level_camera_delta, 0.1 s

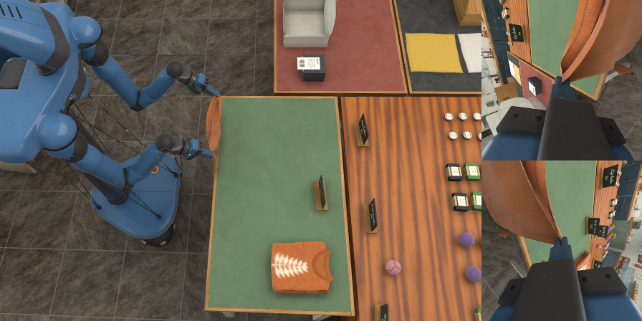R -199 1499 746, 73 67 8, 67 -74 7, 3. L -186 1499 1058, 73 67 -13, -66 74 12, 4. Base. Camera 1699, -4 90 43, 100 5 0

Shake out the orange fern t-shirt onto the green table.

R501501500500500500497 L501501500500500500503 B531500500
